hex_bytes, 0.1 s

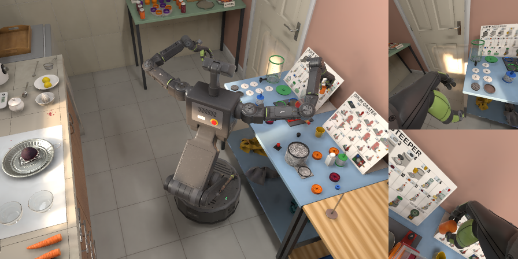R 814 1293 1611, 4 99 -13, 95 0 31, 25, tips 15 27 124, 24 68 125, 6 67 125, -10 42 56, -22 41 51. L 103 1330 1948, 38 87 -30, -63 1 -78, 61, tips 15 -9 125, 24 -85 126, 6 -85 125, -10 -40 66, -21 -39 59. Base. Camera 1569, 0 72 69, 100 0 0

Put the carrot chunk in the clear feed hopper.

82A73774E7ED80D7CDE428008008008008008008008008008008008008008008007FB8017FF8008008005CE800800800800800800800800800800800800800800800800800800
